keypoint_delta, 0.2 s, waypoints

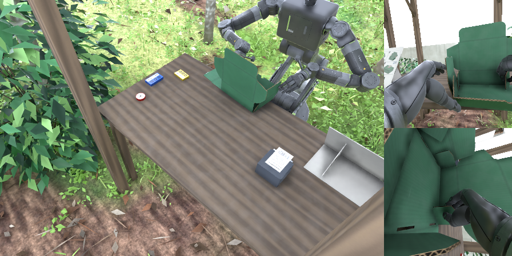R 220 1049 1197, -53 79 -31, 26 -19 -95, 0, tips 16 41 123, 23 53 125, 3 53 124, -12 54 121, -28 51 109. L 478 1011 1118, -81 55 -21, 24 64 73, 96, tips 15 11 123, 21 -109 122, 4 -105 126, -13 -106 122, -27 -101 104. Base. Camera 1898, -1 77 64, 100 1 0

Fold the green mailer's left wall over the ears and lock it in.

R499503500500501500500501500t499520491i497484492m501493496r500498499l502499500 L487500505499496510492502519t501501500i501500500m500499500r500499500l499497498 B500500500
